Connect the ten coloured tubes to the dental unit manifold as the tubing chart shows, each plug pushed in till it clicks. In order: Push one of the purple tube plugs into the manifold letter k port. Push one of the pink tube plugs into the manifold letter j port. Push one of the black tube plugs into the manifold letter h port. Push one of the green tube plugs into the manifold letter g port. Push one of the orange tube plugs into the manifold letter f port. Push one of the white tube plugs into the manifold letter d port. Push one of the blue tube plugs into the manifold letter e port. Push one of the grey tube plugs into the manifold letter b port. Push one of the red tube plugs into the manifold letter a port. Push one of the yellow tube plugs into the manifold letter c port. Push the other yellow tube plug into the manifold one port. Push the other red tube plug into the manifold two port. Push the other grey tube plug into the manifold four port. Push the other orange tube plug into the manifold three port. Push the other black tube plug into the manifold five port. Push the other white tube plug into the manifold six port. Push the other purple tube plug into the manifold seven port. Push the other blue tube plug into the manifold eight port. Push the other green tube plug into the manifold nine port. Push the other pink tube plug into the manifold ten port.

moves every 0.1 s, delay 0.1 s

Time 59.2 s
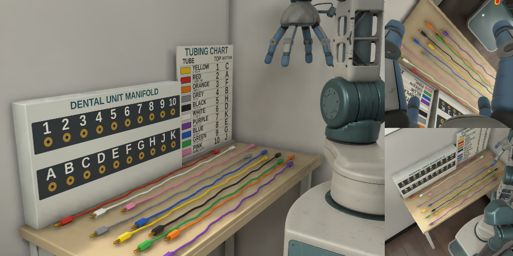C513 R577514535500600500441500419161t500407658i593500658m500593658r407500658e589469467

hold
Rt500508504i496500502m500496502r504500502
Rt500540511i480500508m500480508r520500508
Rt500574507i455500511m500455511r545500511
Rt500596488i444500508m500444508r556500508
Rt500581474i450500502m500450502r550500502
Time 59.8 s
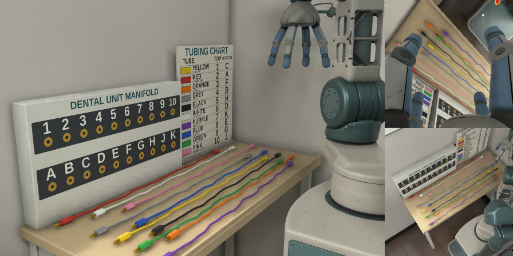C513 R577514535500600500441500419082t500463669i565500667m500565667r435500667e589469467

Rt500546477i470500499m500470499r530500499
Rt500517489i494500500m500494500r506500500
Rt500507495i499500500m500498499r501500500
Rt500498501i494500493m500486492r506500493
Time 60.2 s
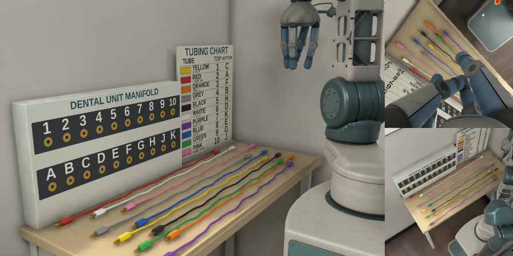C513 R577514535500600500441500419000t500521648i530500668m500534669r470500668e589469467

Rt500489506i491500477m500484477r509500477
Rt500479510i491500462m500489461r509500462
Rt500483508i498500466m500493462r502500466
Rt500489505i502500477m500492471r498500477
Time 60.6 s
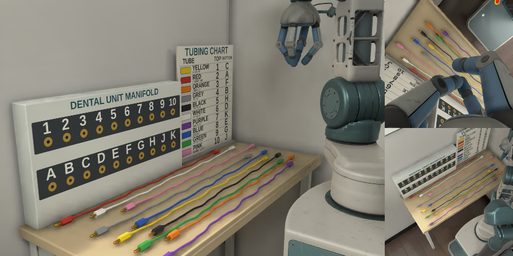C513 R577514535500600500441500419000t500509654i518500642m500525646r482500642e589469467

Rt500494502i503500492m500501491r497500492
Ri503500496m500501496r497500496
Ri501500497m500500497r499500497
R498502500
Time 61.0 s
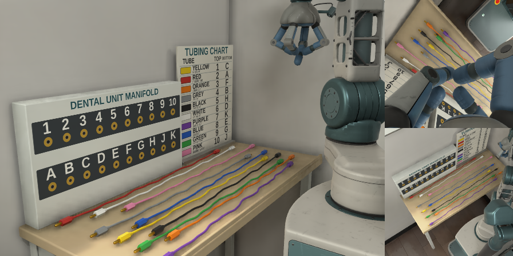C513 R577514535500600500441500419003t500500658i521500627m500522627r479500627e589469467

R496505501502501500500t500501500
R492511503504503501500t500501500
R487518505506505502500
R482524507507506503500
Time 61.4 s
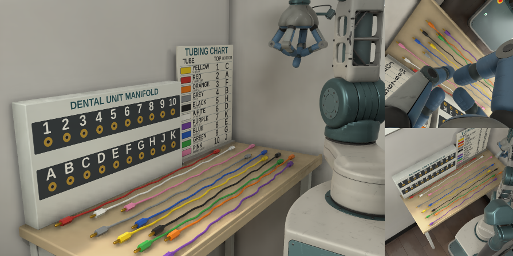C513 R574518536499600504439503421002t500500658i521500625m500521624r479500625e589469464

R479527507508507505500
R478529507508508508500
R477530507508509510500
R477531508507510511500
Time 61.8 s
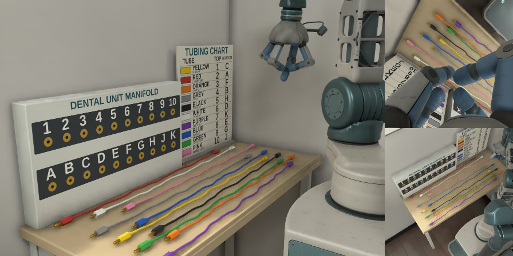C513 R565529540493599515430506429002t500500658i521500625m500521624r479500625e591469461

R477531508506510513500
R478530508505510515500
R478530508504511517500
R478531508503512518500
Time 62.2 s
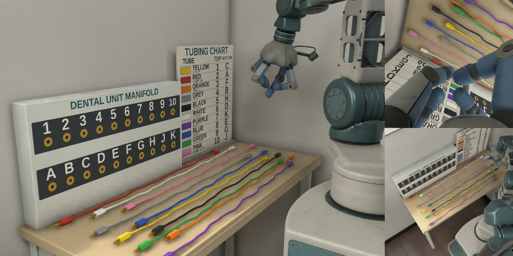C513 R555542544478594525420497440002t500500658i521500625m500521624r479500625e592469461

R479531508502513520500
R478532509501514521500
R476533511500515521500
R468540516499514520500
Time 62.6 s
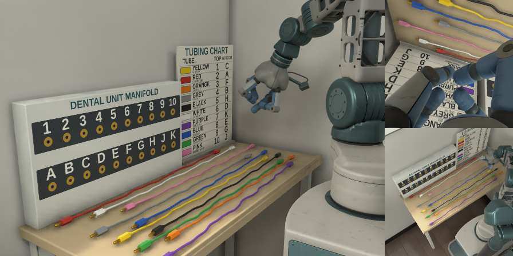C513 R544557549456583534414472459002t500500658i521500625m500521624r479500625e592469467

R459548523498513519500
R453552529498510514500
R452551532499507509500
R459541526500504505500
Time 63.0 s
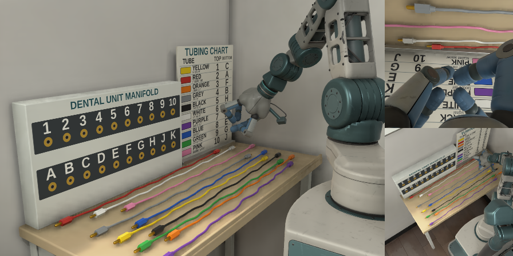C513 R528575559446575538416454471002t500500658i521500625m500521624r479500625e580476492

R472528518
R484518512
R490516508500501499500
R493516505
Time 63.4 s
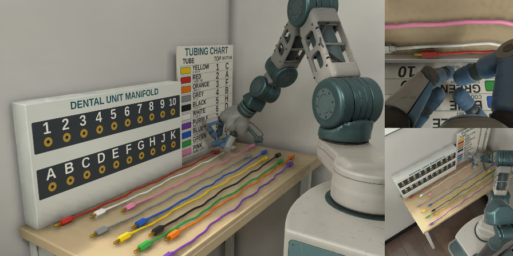C513 R517586566445574539416452474002t500500658i521500625m500521624r479500625e573483502

R495514503500500499500
R497511502
R499508502
R500506501
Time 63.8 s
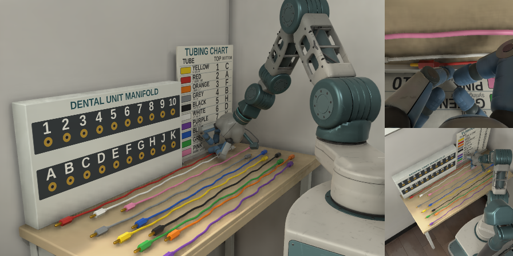C513 R515592567446575539416453474002t500500658i521500625m500521624r479500625e570486505

R501505499
R502503498t500499500
R503502497499500499500
R504502497498500498500t500497501
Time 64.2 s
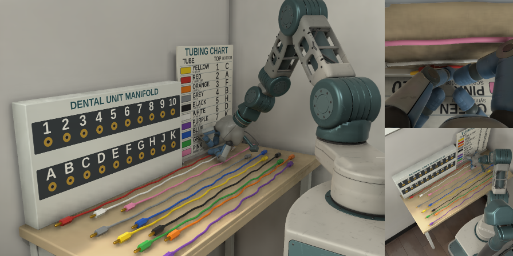C513 R516593567446575539416453474000t500503656i521500625m500521624r479500625e570486506

R506501496497500496500t500496502
R506501496497500496500t500495503
R505501496498500497500
R503498498t500494503
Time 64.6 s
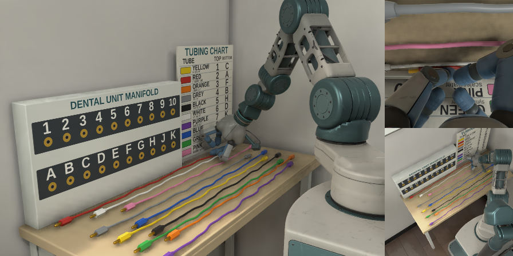C513 R518593566449578537414455475000t500502656i521500625m500521624r479500625e570485504

R501494499
R499494500
hold
Rt500501500
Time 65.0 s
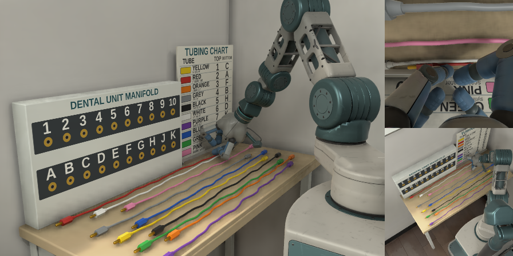C513 R518592565450579537413456476005t500497659i521500625m500521624r479500625e571484503

Rt500503499
R500499500
hold
hold
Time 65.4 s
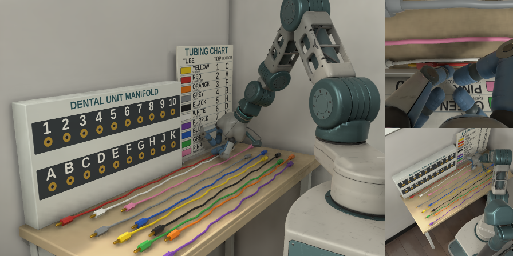C513 R518591565450579537413456476002t500500658i521500625m500521624r479500625e571484503

R501494495
R501487488
R494481473501500501500
R485478458
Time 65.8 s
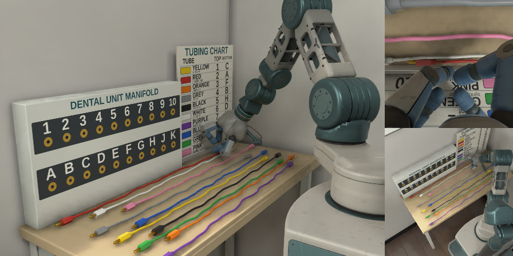C513 R518588562450578537413456476002t500500658i521500625m500521624r479500625e571479497

R475479447
R471483442500500500500
R467487440500500501500
R465490441e491490460
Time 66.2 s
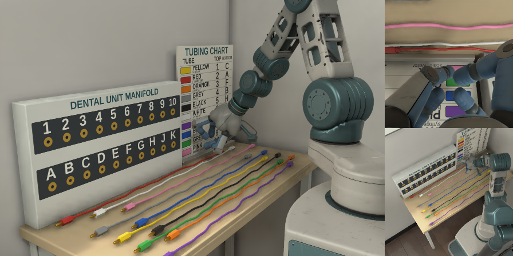C513 R508580540449577538414455475002t500500658i521500625m500521624r479500625e566471478

R463492441e494494466
R463492442501500500500e496496474
R462493442501500501500e491498479
R462495442e484500482
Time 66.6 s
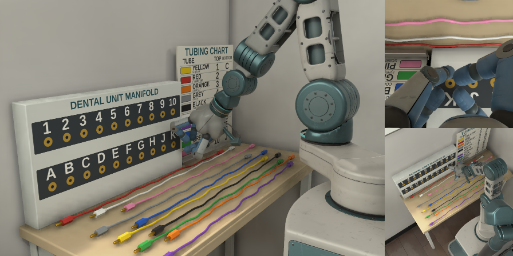C513 R492576515448576538415454475002t500500658i521500625m500521624r479500625e564469467

R460497442501499501500e477502483
R459498442e473505483
R460499443501500501500e469508480
R459500443e468510477
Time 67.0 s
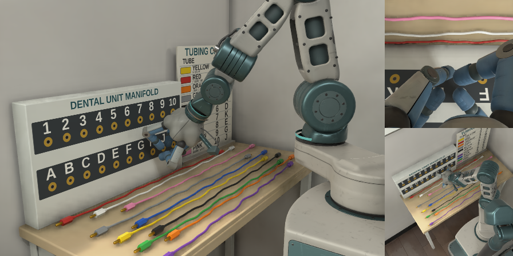C513 R475575491447575539415454474002t500500658i521500625m500521624r479500625e553471459

R458502443500500501500
R458504444501500501500
R456507445
R456509447501500501500
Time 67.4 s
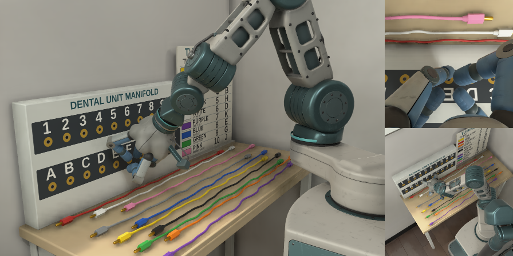C513 R457576468446574540416453474002t500500658i521500625m500521624r479500625e536476446

R458514454
R462517463500499502500
R472518478
R483516492
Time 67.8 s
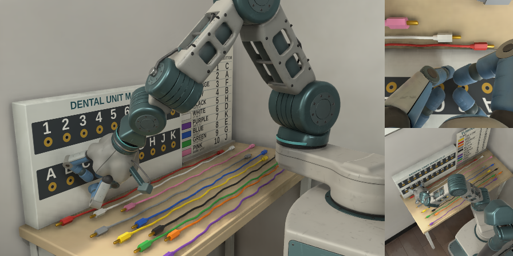C513 R440582450445573540416452474002t500500658i521500625m500521624r479500625e520484434

R489516501500500500500
R492516504499500499500
R495515504
R497512504
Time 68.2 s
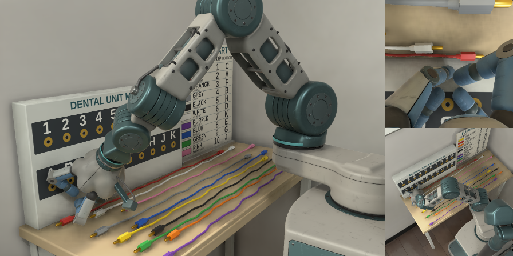C513 R436589450446574540416453474002t500500658i521500625m500521624r479500625e515488433

R498509503
R499508502
R500505500
R501504499
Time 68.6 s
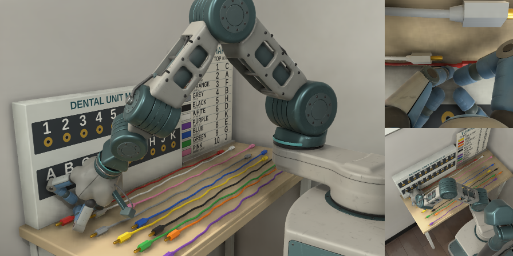C513 R435593451446574540416452474002t500500658i521500625m500521624r479500625e513490433

R503503498500500499500
R504502498499500498500
R504501497498500498500
R503500498498500498500t500498501
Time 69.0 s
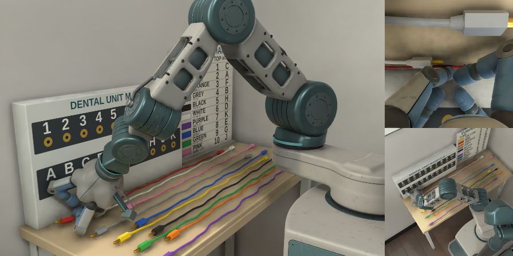C513 R436593450447575539415453474000t500502657i521500625m500521624r479500625e513490433

R501496499t500497501
R500492500500500500500
R500487500
R502482499500500499500
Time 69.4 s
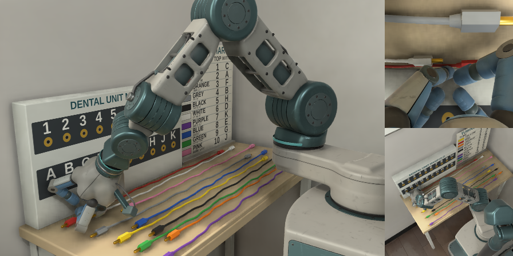C513 R436591450447576538415454475003t500499658i521500625m500521624r479500625e515488434

R507472495499500498500t500501500
R515462491498500497500
R524458485498500497500
R531459480498500497500
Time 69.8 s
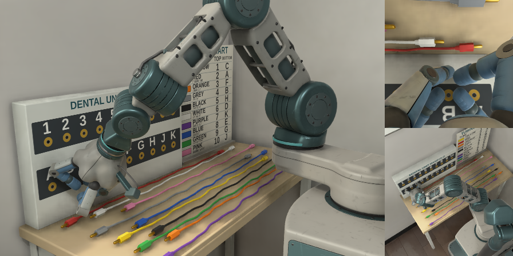C513 R441578447449578536414456475002t500500658i521500625m500521624r479500625e525479437

R534465478498500497500
R533471479498500496500
R525480484
R516489490500501498500
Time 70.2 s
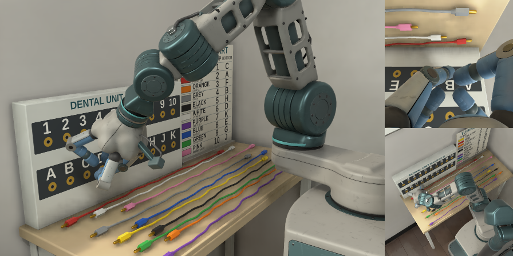C513 R455564437452581533412458476002t500500658i521500625m500521624r479500625e538472440

R508496495
hold
hold
hold
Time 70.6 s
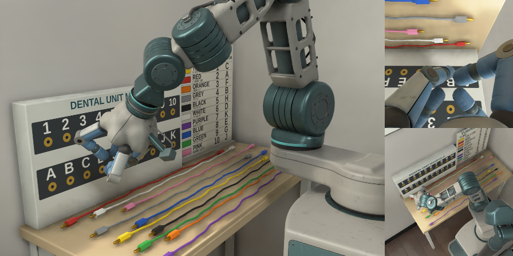C513 R457563436453582534412459477002t500500658i521500625m500521624r479500625e539472439

Rt500495502i502500504m500502504r498500504
R500499500t500473509i515500521m500515521r485500521
Rt500445510i542500534m500542534r458500534
Rt500429501i559500528m500559528r441500528
Rt500440493i552500513m500552513r448500513
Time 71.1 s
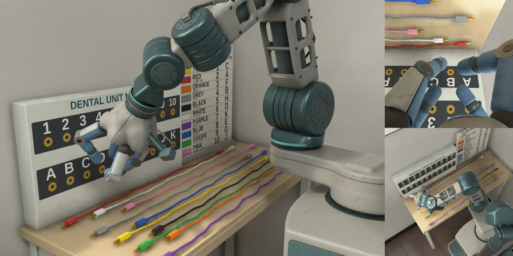C513 R457563436453582534412459477068t500459668i546500653m500546652r454500653e539472439

hold
Rt500481493i518500497m500518497r482500497
Ri510500498m500510498r490500498
hold
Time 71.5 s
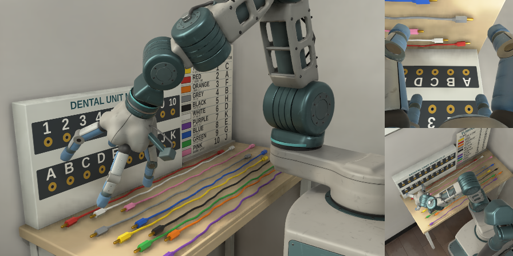C513 R457563436453582534412459477161t500410659i590500658m500590658r410500658e539472439

Rt500510500i489500500m500488500r511500500
R501500500500499499500t500512500i488500500m500487500r512500500
R502500499500497498500t500511499i489500499m500489499r511500499
R503500498500495498500t500510499i490500499m500490499r510500499
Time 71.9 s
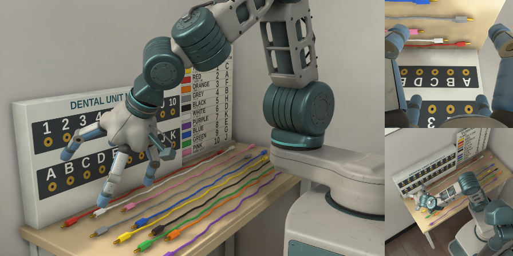C513 R457563436454582534412460476145t500418658i582500658m500582658r418500658e540472440

R504500497500494498500t500511500i489500500m500488500r511500500
R505500497500492497500t500512500i488500500m500487500r512500500
R506500496500490496500t500512500i488500500m500487500r512500500
R507500495500488495500t500512500i489500500m500488500r511500500
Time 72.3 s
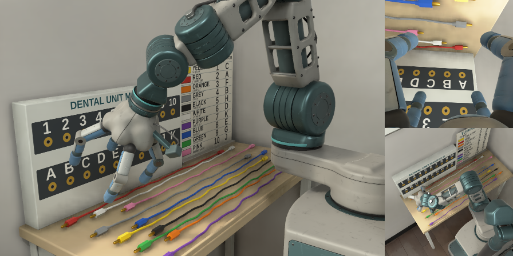C513 R459563434454584529413464467117t500432658i570500658m500568657r430500658e542471442

R509500494499487495500t500512500i488500500m500488500r512500500
R510500493499486495500t500512500i488500500m500488500r512500500
R510499493499485495500t500512500i488500500m500488500r512500500
R509499493499485495500t500512500i488500500m500488500r512500500
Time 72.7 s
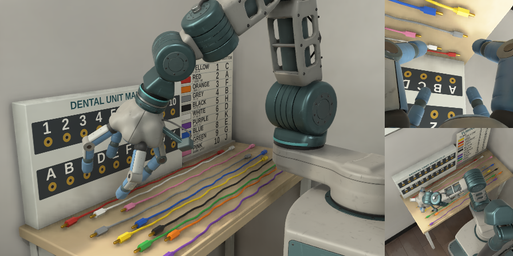C513 R463563431455587520419469450088t500447658i556500658m500554657r444500658e547470447

R509500494499485496500t500512500i488500500m500488500r512500500
R510500494498485497500t500512500i488500500m500488500r512500500
R510500494498485497500t500512500i487500500m500488500r513500500
R509500493498485497500t500513500i487500500m500488500r513500500
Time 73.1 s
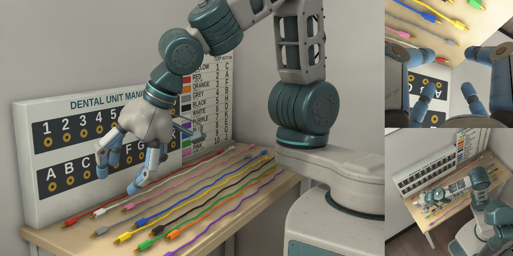C513 R467563428456590508430472434058t500463658i542500658m500540657r458500658e552469451

R509501493498485498500t500506500i487500500m500488500r513500500
R510500494497485499500t500506500i494500500m500495500r506500500
R510499494497486499500i494500500m500495500r506500500
R510500494497486499500t500504498i495500498m500495498r505500498
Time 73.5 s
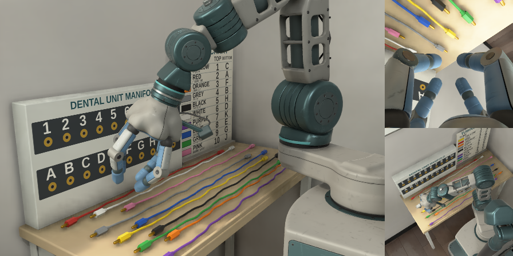C513 R471563425458591496446471421037t500473658i529500658m500529658r471500658e556469454

R509501493497486500500t500509496i486500495m500487495r514500495
R509500493497485501500t500499500i499500500m500499500r501500500
R510500494496486501500t500497502
R510500494496486502500
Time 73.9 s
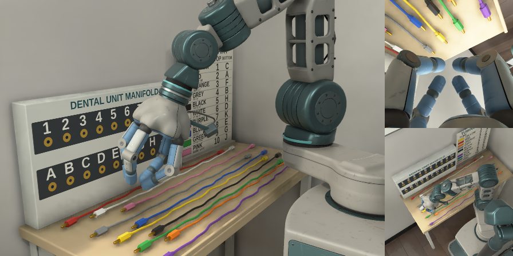C513 R475563422459590484464468413026t500477656i522500656m500522656r478500656e560469457

R510500494496486502500
R509500493496486503500
R509501493496487503500
R510500494496487504500
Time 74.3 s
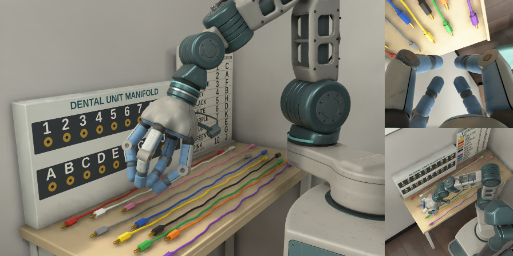C513 R479563419460587471483462409032t500474658i525500657m500525657r475500657e563469458

R510500494496488504500
R510500494495488505500
R509502493495488505500
R510503493495488506500
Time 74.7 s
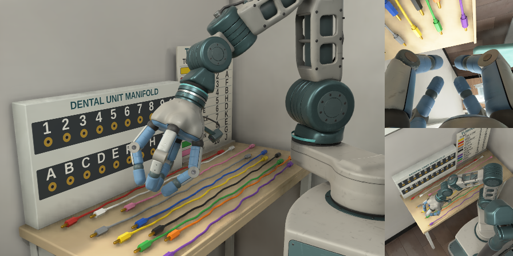C513 R483563416461582459502456410032t500474658i525500657m500525657r475500657e565469460

R509506494495489506500
R509509494496490506500
R508514495496491506500e492506504
R507518495496493505500
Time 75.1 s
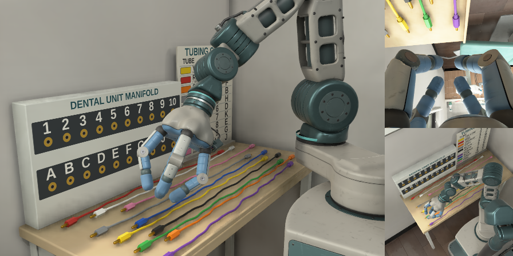C513 R487566412461576448520452415032t500474658i525500657m500525657r475500657e562470461

R506521497497494504500
R503522497498495503500
R502522498499497503500
R503521500499499502500
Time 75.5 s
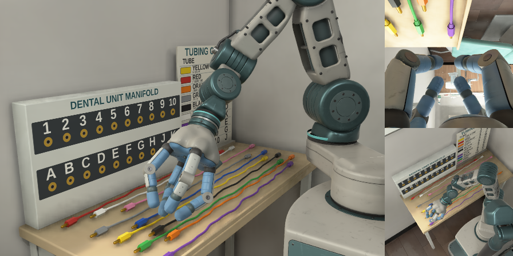C513 R489575411462572442530450418032t500474658i525500657m500525657r475500657e554473461

R502518500
R500515500e490509501
R500511500e494507500
R501507500e497505500
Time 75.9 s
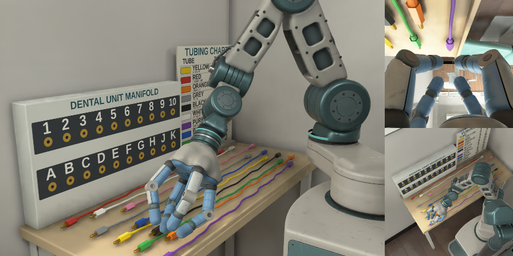C513 R489582411461571441531450419032t500474658i525500657m500525657r475500657e549477461

R500503500e499502500
R500501500e500501500
Re500500500
hold
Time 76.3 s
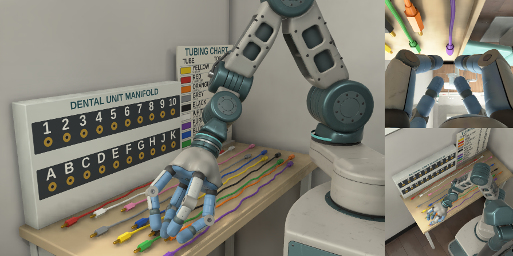C513 R489583411461571442531450419032t500474658i525500657m500525657r475500657e549477461

hold
R499508496
R497517492
R496519492
R497514495t500506500i495500500m500496500r505500500
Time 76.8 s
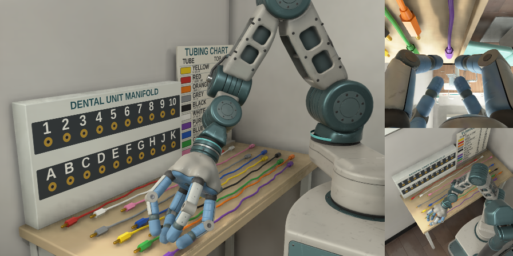C513 R488588409461571441531450419032t500474658i525500657m500525657r475500657e543480460

R499509497
R500507498t500506500i498500501m500496500r505500500
R500505499t500504499i499500501m500496500r505500500
R501504499t500501499i503500502m500498500r501500500
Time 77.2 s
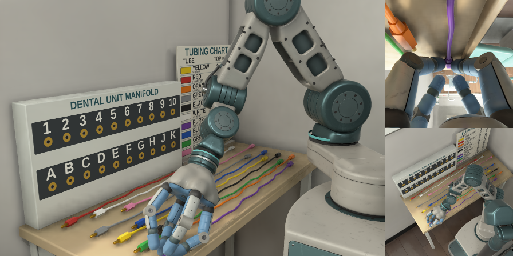C513 R488591408461571442531450419022t500481658i516500655m500521657r479500657e541482459

Rt500509496i492500497m500488495r512500494
R500504499t500516492i482500490m500478488r522500487
Rt500519490i478500487m500476485r525500485
R500502500t500520489i476500484m500480487r520500487
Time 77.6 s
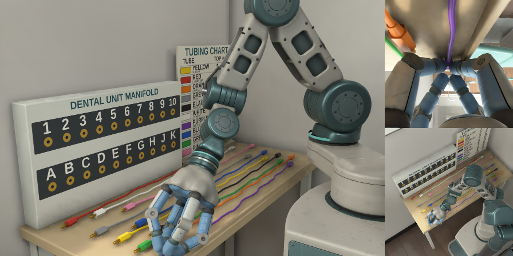C513 R488591408461571441531450419007t500484656i514500655m500510653r491500652e540482459

R500500500t500521487i472500480m500478484r521500484
R500496500t500521487r522500484
R501488500
R501479502t500516491i478500485m500484489r515500490
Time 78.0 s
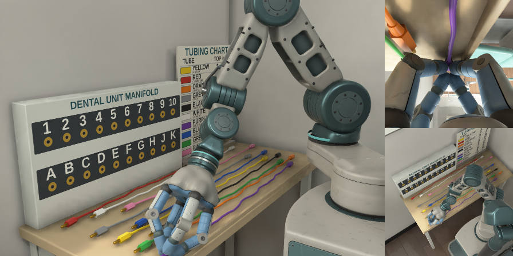C513 R488590408461571442530450419006t500485655i514500655m500510652r492500652e542481459

R502464508500502501500t500510495i486500492m500492495r507500496
R504451517500506500500t500508496i489500494m500495497r504500498
R507446531500512500500t500509496i487500493m500493496r506500497
R510448544500518500500t500512494i483500490m500489494r510500494
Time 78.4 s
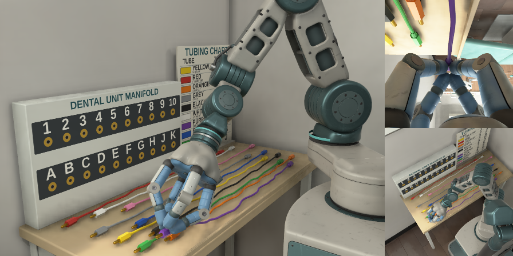C513 R489571415455571446523451416007t500485656i515500655m500511653r491500653e563472462

R512456554499523500500t500514492i480500487m500486491r514500491
R512464560500526500500t500516491i477500485m500483489r517500489
R512473564500527500500t500518489i474500482m500480486r520500486
R512480567500527500500t500520488i471500480m500477484r522500484
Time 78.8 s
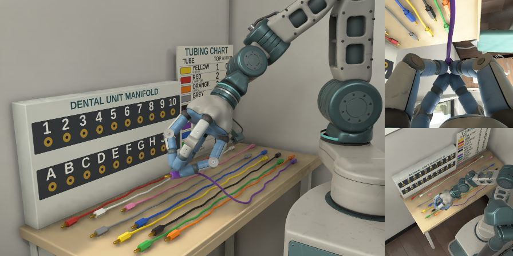C513 R494556436441571461497450413006t500485655i514500655m500510652r492500652e592469462

R511487570500528499500i471500479e533499490
R509492571500528499500e521498492
R508498572500527500500
R507503571500527500500
